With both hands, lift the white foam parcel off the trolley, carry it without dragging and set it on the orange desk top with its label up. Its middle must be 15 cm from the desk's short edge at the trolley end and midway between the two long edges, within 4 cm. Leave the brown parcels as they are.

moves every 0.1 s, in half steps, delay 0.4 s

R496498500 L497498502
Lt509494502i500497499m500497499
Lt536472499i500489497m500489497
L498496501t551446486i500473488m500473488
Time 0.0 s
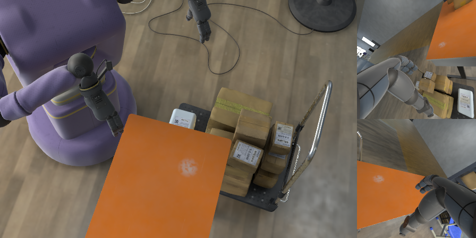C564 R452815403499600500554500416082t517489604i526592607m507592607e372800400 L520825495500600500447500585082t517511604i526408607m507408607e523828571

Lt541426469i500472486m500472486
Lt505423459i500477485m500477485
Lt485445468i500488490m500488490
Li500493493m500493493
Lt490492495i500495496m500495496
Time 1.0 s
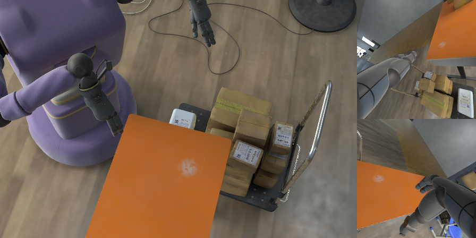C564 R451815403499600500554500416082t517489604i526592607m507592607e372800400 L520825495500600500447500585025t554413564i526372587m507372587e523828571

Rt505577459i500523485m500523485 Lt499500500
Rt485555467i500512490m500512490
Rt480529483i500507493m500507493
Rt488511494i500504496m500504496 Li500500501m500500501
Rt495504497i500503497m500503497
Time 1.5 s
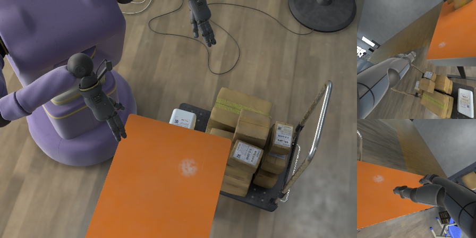C564 R451815403499600500554500416056t571546588i526618596m507618596e372800400 L520825495500600500447500585026t552412563i526370584m507370584e523828571

R500504514503498498500t498501500i500502498m500502498e498494501 L497504495497496502500
R505514537507498496500t499501500i500502498m500502498e499490503 L497512485495490508500
R510524560511496491500t499500501 L499524477491484513500i500500499m500500499
R514532577515494490500 L504534473489480516500i500499499m500499499
R517540586518494491500t500499500 L508550471486478519500i500500499m500500499
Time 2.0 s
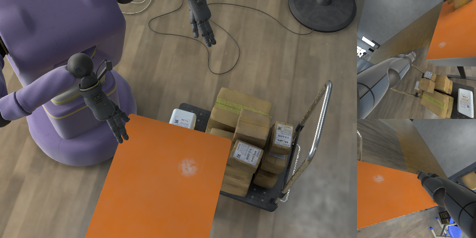C564 R452816403499600500554501416024t552588563i526628586m507628586e372800400 L520825495499600500446500584026t551412564i526370585m507370585e523828571

R520540594520494490500t499500500 L510562472487476520500
R519542600521496489500e524510508 L513574475485474521500
R518542598521496489500 L516584480485474521500
R517542593521496491500 L514594489484474520500
R518544591522496493500 L512604492486474519500i500500501m500500501
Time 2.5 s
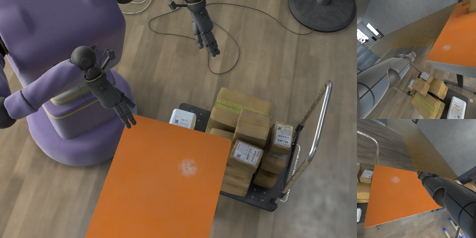C564 R456824422507599513558507419026t551588563i526630585m507630585e374802400 L521835487486598489433499574026t551412564i526370584m507370584e523835569

R517544586522498493500 L506608498489476519500
R517544582520500494500 L499608503489478519500
R516544577520500494500 L494608509488478518500
R514548574520500494500 L489608512488478518500
R513552568520500494500 L483606514488478518500i500499499m500499499
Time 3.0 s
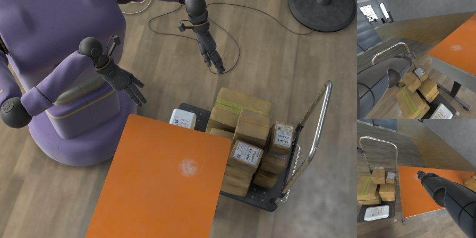C564 R462836448514594532562517423026t551588563i526630585m507630585e383808403 L525861483472592471418492556026t551412564i526370584m507370584e512862568

R513556565520500494500 L478604517488478518500
R514564562523502495500e519530514 L471604521488476518500
R512570556523504495500e512512511 L466604522486476519500i500501500m500501500
R511580547523504495500e509534511 L463600524487474520500i500501500m500501500
R510590541526504495500e499584510 L461596528485474521500
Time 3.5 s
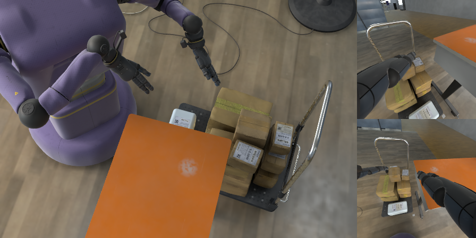C564 R467850468518585549563528428026t551588563i526630585m507630585e393819408 L522890485464582455410483540026t551412564i526370585m507370585e487881574

R508598531528506496500e488608510 L462588529485474521500e413502509
R505600523528508496500e475622516 L465578530485472521500i500500501m500500501e438490518
R502602518528508496500e464624521 L468570532485472521500i500499500m500499500e463480528
R502604511527510497500e457608523 L473564532486472523500e478480528
R503602505526510495500 L480556532486474523500e478486517
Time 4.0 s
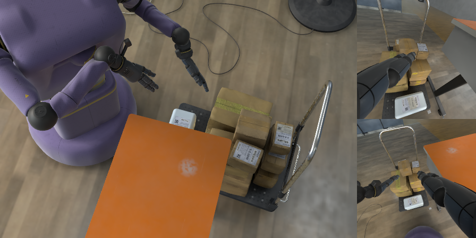C564 R471871482523571566562542433026t551588563i526630585m507630585e396831412 L513918491463568437407469522025t551412564i526371584m507371584e457888578

R501604502528510496500 L487552535485474521500e489486516
R501606497528512496500 L492546536485472521500e497486518
R501606497528514496500 L499542539485472521500i500500499m500500499
R501606497528516496500 L506538539485474521500
R502604496527516497500 L512534540485474521500
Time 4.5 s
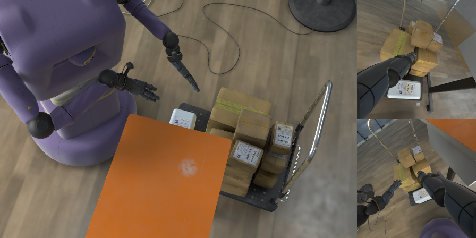C564 R473899486531551580558556441026t551588563i526630585m507630585e387860418 L506935499468551420413452504026t551412564i526370584m507370584e446884584

R502600499518514498500 L516530540485474521500
R503594501510512501500 L520526539487476520500
R502582503504510502500e506526551 L521520536489480516500
R504564502502508503500e505524549 L518514529491484513500
R501540502501506502500e503516534 L511508517494490506500
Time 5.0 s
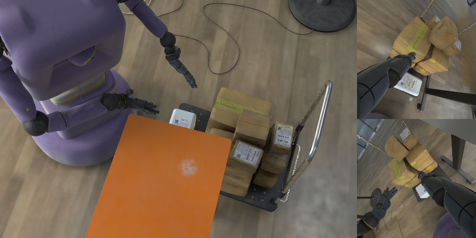C564 R474927485543529585553569450026t551588563i526630585m507630585e377878427 L507946509482534408425434491027t551412564i526369584m507369584e446881588

L504502507497496502500
R500500500
hold
hold
R497496499
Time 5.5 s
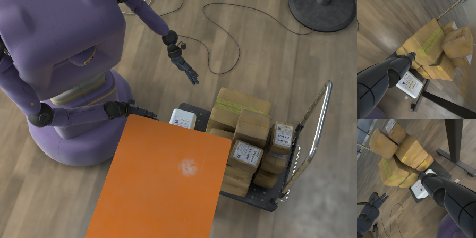C564 R475945486549526583548571449026t551588563i526630585m507630585e378885439 L512951516492524403435425486027t551412564i526369584m507369584e447882587

hold
L497496502
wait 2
L497496499
R498502501 L497500499
R497512502e498520504 L498512501e503510498
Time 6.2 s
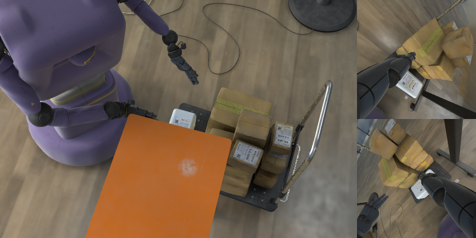C564 R475945485549526583548571449026t551588563i526630585m507630585e378885440 L512951516492524403435425487027t551412564i526369584m507369584e447882587

R498526504501500502500e492542503 L498526501503500501500e502524496
R497540502e491558501 L498538501e499534491
R498546501502500499500e495560503 L498546501e497542485
R498552501e498558504 L498550501e499546479
R498546501e496556500 L498546501e498542482
R498538501500500500500e494556499 L498540501e499538487
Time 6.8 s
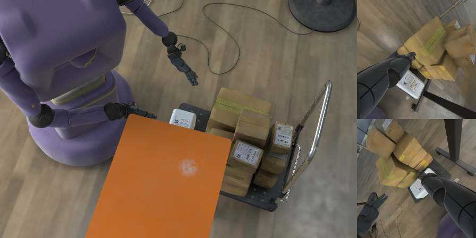C564 R475950486549526583547572449026t551588563i526630585m507630585e378889440 L511955516492525404435425486027t551412564i526369584m507369584e447884587

R498538501e493554497 L498538501500500500500e500536488
R498538501e496554498 L500536500e499538487
R498538501e494554499 L498538501e499538487
R497538499e494554499 L498538501e499538487
R498538501e496552498 L500538500e499538484
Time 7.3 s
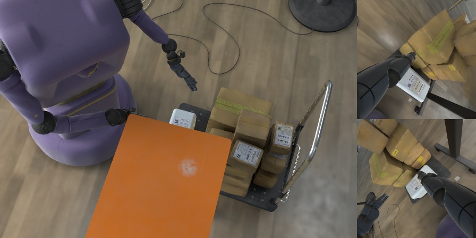C564 R475963486549526583548572450026t551588563i526630585m507630585e376905441 L511968517492525404435425486027t551412564i526369584m507369584e446895583

R498540501e497552499 L500538500e499540484
R500536500e497552499 L498538501e497538485
R500538500e497552499 L497538499e498540482
R500536500e496552500 L499534498e498538482
R500524500499500498500e493552500 L502526499499500498500e497534488
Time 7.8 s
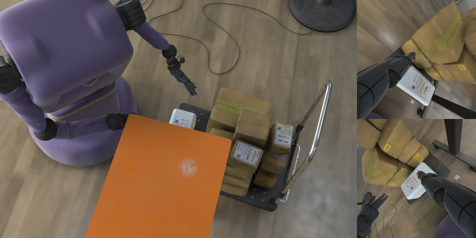C564 R475974486549526583548572450026t551588563i526630585m507630585e375919441 L511980516492525404436425486027t551412564i526369584m507369584e445905579

R499512498e493536500 L500514500e496524491
Re497514499 L499502498
R498496501
hold
hold
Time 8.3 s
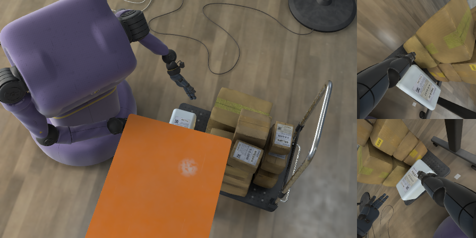C564 R475983486549526583548572450026t551588563i526630585m507630585e373934441 L511989516492525404435425486027t551412564i526369584m507369584e444915575

hold
Re505498492
Re511494481
Re515490471
Re518488469
R499498498e518486469
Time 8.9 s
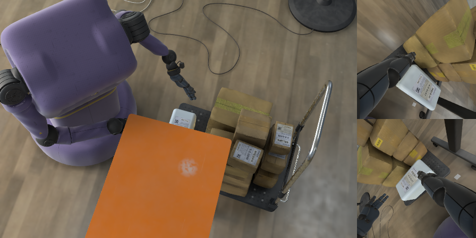C564 R475983486549526583548572450026t551588563i526630585m507630585e372935441 L511989516492525403435425486027t551412564i526369584m507369584e443916574

R500506481e519484466 L501510497e512506497
R502516458e520482461 L501524490e524510497
R505530437499498498500 L504538483497500499500e535518492
R510540427 L504548481e532526479
R515540443498498501500 L504544483
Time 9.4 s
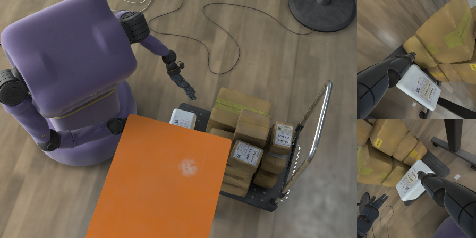C564 R475984485549526583548572450026t551588563i526630585m507630585e376933435 L511989516492525404435425486027t551412564i526369584m507369584e443916574

R518536469 L501532487
R519536485 L501526490
R521536491 L501524490
R521536496e573474565 L502524492
R520522506 L500518488
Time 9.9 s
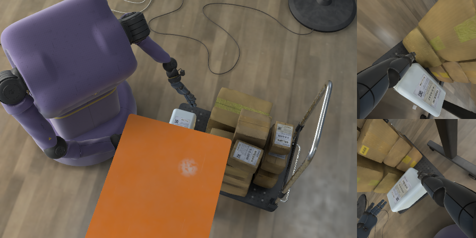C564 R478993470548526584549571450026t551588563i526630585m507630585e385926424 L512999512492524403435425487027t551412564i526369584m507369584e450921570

R515506519 L494506480
R507498526500500500500 L489498476
R501494531503496498500 L487492475498504501500
R497490528506494498500 L485490476494506502500
R494490528506494498500e498504511 L484488479492508503500
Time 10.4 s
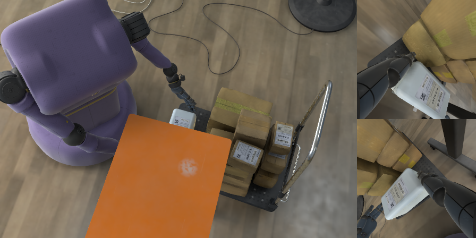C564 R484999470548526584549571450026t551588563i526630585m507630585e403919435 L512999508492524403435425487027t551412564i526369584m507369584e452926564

R494488528506492498500e495508510 L485490481492506503500i500501500m500501500
R496490524506494498500i500498503m500498503e497504509 L487492484494506502500
R496490519i500496506m500496506e502502506 L490494485i500504506m500504506
Ri500495507m500495507 Li500505507m500505507
Ri500494508m500494508 Li500506508m500506508
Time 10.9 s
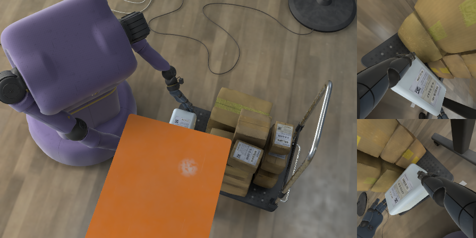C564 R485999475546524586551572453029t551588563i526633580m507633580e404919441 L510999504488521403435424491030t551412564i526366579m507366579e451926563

R493490519i500493508m500493508 L489492483i500507509m500507509
R493486526508492497500i500493508m500493508 L487490480491506504500i500508511m500508511
R492480529511490498500i500493508m500493508 L485484476491508504500i500511514m500511514
R494468528i500492509m500492509 L486474478i500513516m500513516e511490517
R494454528509494496500i500491511m500491511 L487460480492508503500e518478536
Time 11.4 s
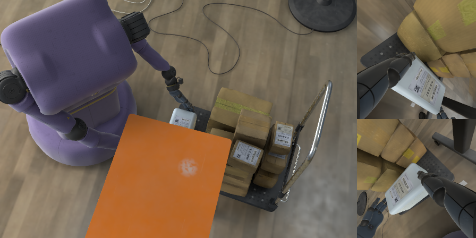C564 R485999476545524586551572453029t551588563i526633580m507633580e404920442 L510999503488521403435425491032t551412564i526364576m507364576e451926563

R494436532i500490512m500490512 L487446484i500515518m500515518e522470545
R489430543507496493500i500490513m500490513 L484442486492512503500i500515518m500516518e518468543
R482434557506502491500i500489513m500489513 L480446494492518503500i500516518m500516518
R477440567508506490500i500488514m500488514e428550513 L477450498491522504500m500516517
R481442570508506490500i500489513m500490513 L477454501491524504500i500515516
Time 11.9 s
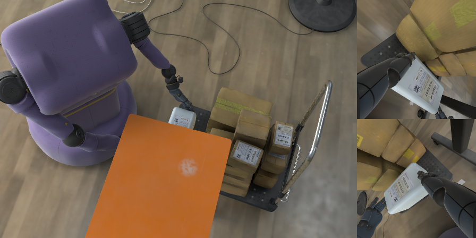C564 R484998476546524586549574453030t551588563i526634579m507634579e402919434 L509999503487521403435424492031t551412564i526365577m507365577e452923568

R487448565508504490500i500489513m500489513e453534545 L477462498492522505500i500514515m500514515
R492456558510502489500i500488514m500488514e454534565 L478472495492520505500
R496462550506498487500e451532586 L478476492491518504500i500515515m500515515
R500462548502498484500i500487515m500487515e452526614 L478476492491518504500i500516516m500516516
R499470539500496486500i500487515e466512605 L478480488492516505500i500517517m500517517
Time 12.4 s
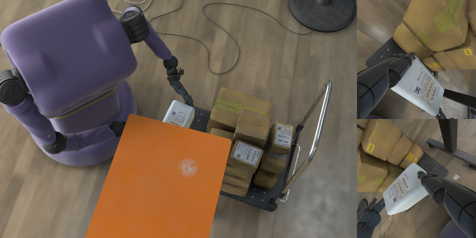C564 R478986483556526579542573446030t551588563i526633580m507633580e382930431 L507989508477522405434425499028t551412564i526368581m507368581e455914580

R506478527497492488500m500487515 L478486484
Ri500486515m500486515 Li500517517m500517517
R517482515495488484500 L480492480i500518517m500518517
Li500518518m500518518
Ri500486514m500486514 Li500519518m500519518
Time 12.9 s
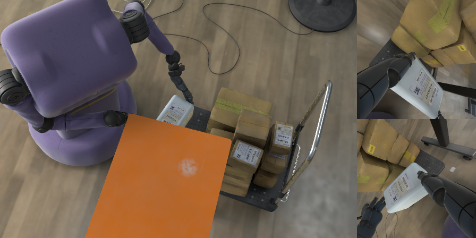C564 R473982489563523574536576446029t551588563i526633581m507632581e365938458 L506985511470523408433425503028t551412564i526368582m507368582e457910583

Ri500485515 Li500519518m500519518
R518478512i500484515m500484515 L479488478i500520518m500520518
R518472512i500483516m500483516e522488474 L479480478m500520519e499506491
R518462512e522476474 L479472478i500520519m500521519e496500491
R519454514i500483515m500483515e523466473 L478464476i500520518e497494492
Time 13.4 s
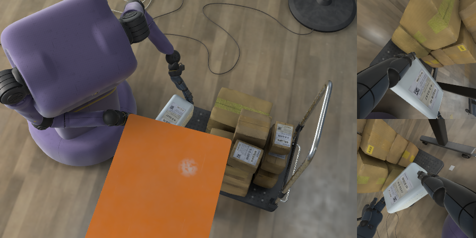C564 R473982490564522574534578447028t551588563i526632582m507632582e364938461 L506985511470524408433426503028t551412564i526369582m507369582e457909584

R520448516492484484500i500483515e523460473 L478458476i500520518e500486496
R518438517i500483515m500483515e522456474 L478448476487510509500e500480500
R517430520i500483515m500485514e520454475 L478442476e500474504
R517430520i500483515e520452475 L478442476e500474504
R517434522500486486500e522452474 L478446476i500520517e501474502
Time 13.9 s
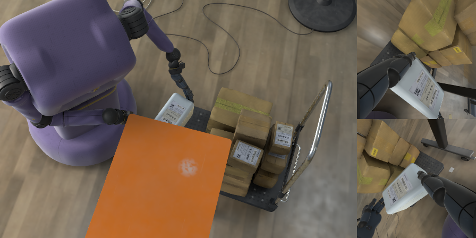C564 R473977489564524573535576445025t551588563i526629585m507629585e364934462 L507980511470524407433426503026t551412564i526370584m507370584e456907584

R517436522i500484514e522450474 L476450477e503476501
R515438524e523450476 L476452477m500520517e503476501
R516436525i500485513m500487512e523448476 L476450477m500520517e502476499
R516436528e524448478 L476450477e502476499
R516438528i500486513e524448478 L476452477e503476498
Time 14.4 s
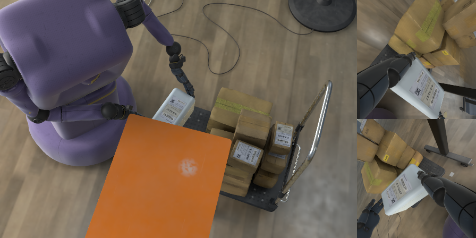C564 R474965488564526573536574442024t551588563i526628586m507628586e364922462 L507967511470522407432426504026t551412564i526370585m507370585e455898587

R516436528e524448478 L476452477m500519516e503476498
R517436530i500486513e525446479 L478452476i500518516e502476496
R516438528i500487513m500487513e525446479 L479454478m500518516e502476496
R516438528m500487513e523446480 L479454478e502476496
R514434529e523446480 L479450478491508508500i500518515e502474496
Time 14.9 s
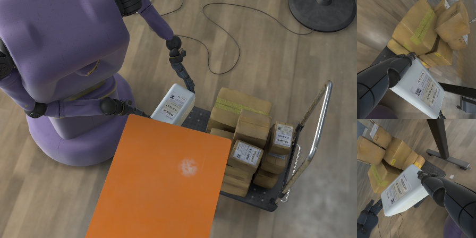C564 R474954487564527572536573441025t551588563i526629586m507629586e364910462 L507956511470522407433426504025t551412564i526371586m507371586e454888590

R514436529e523444480 L477450479i500517515m500518515e502474496
R514438529e523442480 L477452479m500517515e501476494
R514436529e524442482 L477452479e501476494
R516432528e522442483 L479450478i500516514e504474495
R514436529i500485514e524442482 L477452479m500516514e503474493
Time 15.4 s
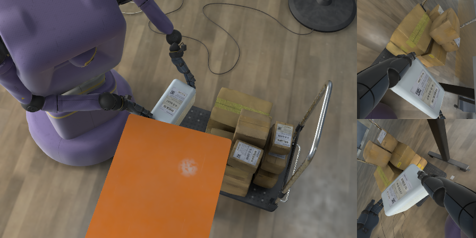C564 R474942487564526572536573442026t551588563i526630584m507630584e364898462 L507944511470522407433426504025t551412564i526371586m507371586e454879592

R514436529e524442482 L477452479e503474493
R514436529m500486513e522442483 L479452478i500515513e502474492
R513434532i500486513e524442485 L479452478m500516514e502474492
R513436532i500487512m500488511e524440485 L477454479m500516514e502474492
R512436530m500487511e524440485 L477452479m500516514e502474492
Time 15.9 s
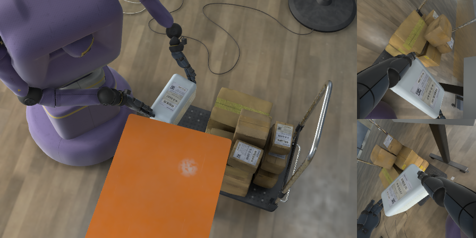C564 R474931487564527572536573442026t551588563i526630585m507630585e365885462 L507933511470522407433426504025t551412564i526371586m507371586e454869594

R514436529e524440485 L479452478e501474490
R512434530i500487512m500487512e524440485 L480452480e501474490
R513434532i500487512e524438485 L478452481i500515514e499472491
R513434532i500486512m500487512e523438488 L478452481m500515514e499472491
R512438530e524438489 L477458479492508510500e500474488
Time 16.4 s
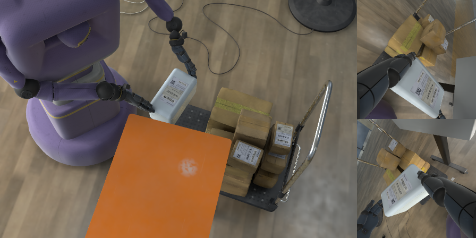C564 R474921487564526573536573442025t551588563i526629585m507629585e366872462 L507922511470522407433426504025t551412564i526371585m507371585e454860595

R512444533i500486513m500487512e528436489 L479464478e499476484
R511454531507486488500i500486513m500486512e526450488 L480472480i500515514e499486484
R512462530e523468488 L478482481e499496487
R511470531m500486513e517484486 Le500506488
L479490478493508507500
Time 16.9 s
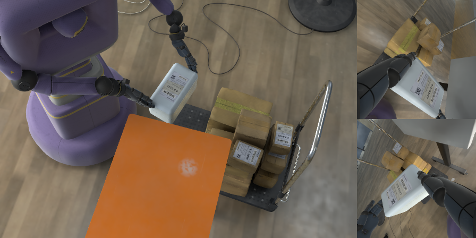C564 R474910487564526573536573442025t551588563i526629585m507628586e367858462 L506912511470522407433425504026t551412564i526370584m507370584e454850595

Rm500487513
Ri500487512m500487512 Li500516515
Ri500488512m500488511 Lm500517515
R511464531i500489511m500489511 L479484478
R514446529504488488500e508490478 L481464474491510508500
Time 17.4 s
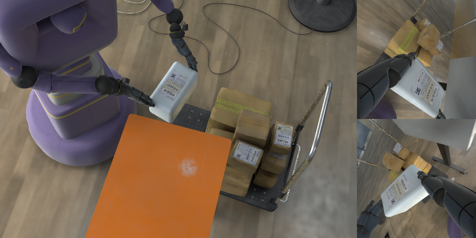C564 R474909487563525573536574443025t551588563i526628586m507628586e368853462 L506910511470523407433426504026t551412564i526370584m507370584e454847595

R515422526504490488500m500489511e504488466 L484442468491512508500
R516402521507492488500e505482452 L488422463491514508500
R517390520507492488500e510472441 L488406460491514508500
R519382519507492488500e515470445 L487396458493514507500
R518380517507492488500m500487513e518470450 L487392458493516507500e531484508
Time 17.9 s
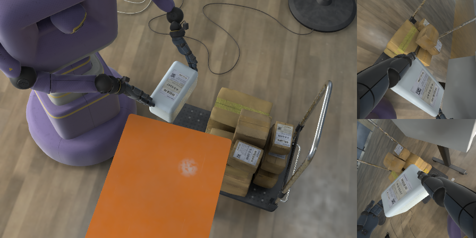C564 R475905487564526572536573442026t551588563i526630584m507630584e367853461 L507907510469522408434425504026t551412564i526370585m507370585e454846596

R518378517507492486500e519472459 L486392457491516508500
R519380514506492487500i500486514e522474467 L487392454491516508500
R518380510506492487500e524472470 L486390452491516508500
R519384507507492486500 L485392450489516509500
R519384500507492486500m500486514 L483394444489516509500m500517516
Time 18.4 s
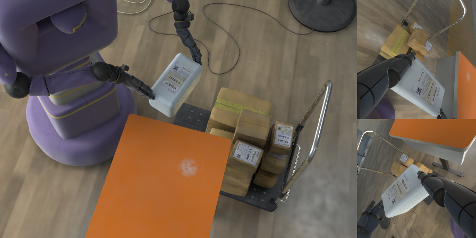C564 R476881483568527568532573440027t551588563i526631584m507631584e366850450 L510883505464523410434425508026t551412564i526370585m507370584e461840602

R516388495507492488500 L483396437491518508500
R515392486506494487500 L482402431491520508500i500517516m500518517
R514400477506494487500i500485515 L479410423491518508500i500518517
R511412465506492487500 L477420413489518509500m500519518
R509426454506494487500 L476430404490520511500i500519518m500520518
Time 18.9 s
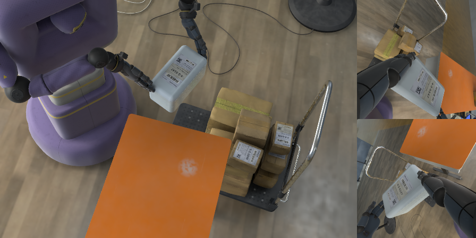C564 R478855477573526563527573437027t551588563i526631583m507631583e369844443 L513858496458523412435425511027t551412564i526369583m507369583e473835602

R506440444506494487500m500485515 L473444396492520510500i500520518m500521519
R504452440505492485500i500484515 L471458392492518510500i500520519
R503462434505492485500 L469472389492518510500i500521519
R503472434505494485500i500484516m500484515 L468480387492518510500m500522519e523530381
R502482432506494487500i500483516m500484515 L467488386492518510500
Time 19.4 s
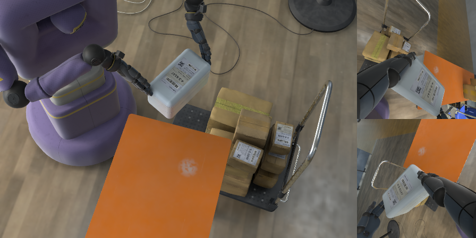C564 R478837462579527556521573435027t551588563i526631583m507631583e371835434 L514839476450523416436425517028t551412564i526368582m507368582e494831589

R502488430506492487500m500484515 L466494384490516511500i500521518
R502490430503492486500 L464496385490516511500m500521518
R502492430503494486500i500483515m500484515 L461498385492518510500m500521518
R503492431503494486500 L463498383492518510500
R504496433503494486500 L462502386492516510500
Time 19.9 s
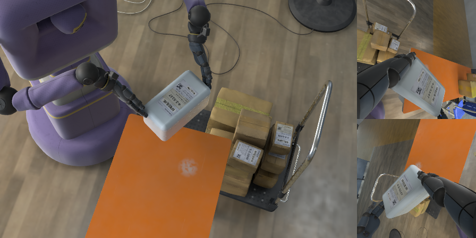C564 R476833438583526550516573434026t551588563i526630584m507630584e365830425 L513836450444524421438425522026t551412564i526370584m507370584e505833563

R505502442503492486500 L462508396492516510500
R509510454503492486500 L463514412492516510500i500519516
R512518474 L466524432i500518516m500519516
R515524493501488487500i500485514m500485513 L467532452492512510500
R516524511 L467530471492510510500i500517515
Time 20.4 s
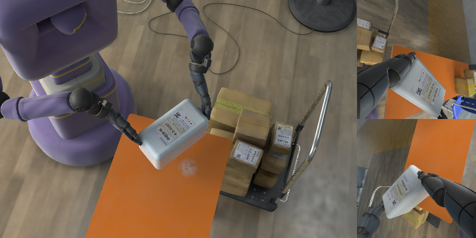C564 R473836413586526544512573433025t551588563i526629585m507629585e359826420 L511839423438523425439425527025t551412564i526371586m507371586e504834535

R517520520m500486513 L468524483m500517515
R516514525i500485513 L467520490i500516514
R516510525i500486513 L467516490
R518508524m500487512 L466512488i500516514m500517515
R516510525 L465510487i500516514m500516514
